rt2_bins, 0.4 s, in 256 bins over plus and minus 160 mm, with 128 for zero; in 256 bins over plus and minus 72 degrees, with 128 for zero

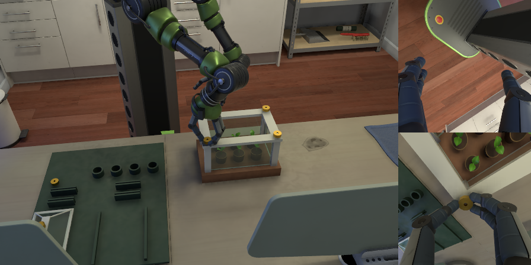R 569 -105 926, 1 -1 -100, 80 60 0, 16, tips 0 -17 145, 12 17 147, -12 15 146. L 79 218 704, -28 -20 -94, -77 -53 34, 126, tips 0 75 145, 12 -74 147, -12 -74 147. Base. Camera 1292 -554 1640, -67 39 -63, 52 85 -3

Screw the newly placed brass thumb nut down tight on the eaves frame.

0 129 128 127 128 127 47 253 128 128 128 128 128 128 128 128 128 128 128 128 128 128 128 0 128 128 128 128 128 128 128 128 128 128 128 128
